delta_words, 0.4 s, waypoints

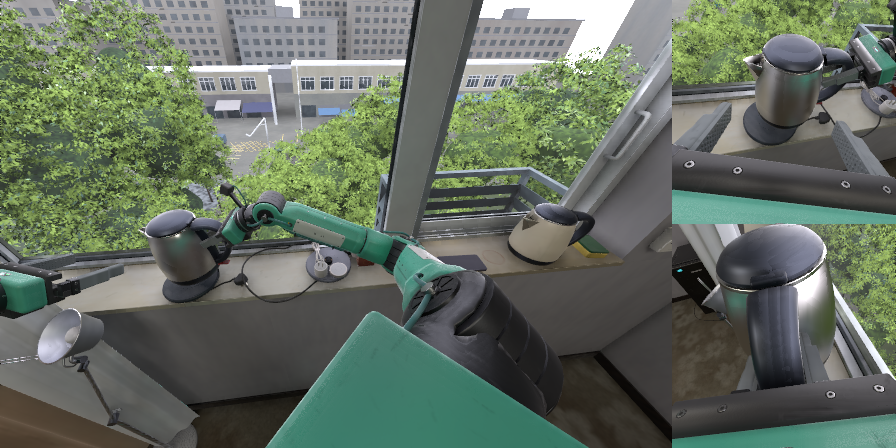R -346 434 492, -88 48 0, 0 0 100, 31. L -478 350 318, 19 46 87, 98 0 -22, 110. Camera 616, 0 61 79, 100 0 0

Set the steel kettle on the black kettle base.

R left 17 down 8 away 2 ccw 1 tipleft 1 close 10 L near 1
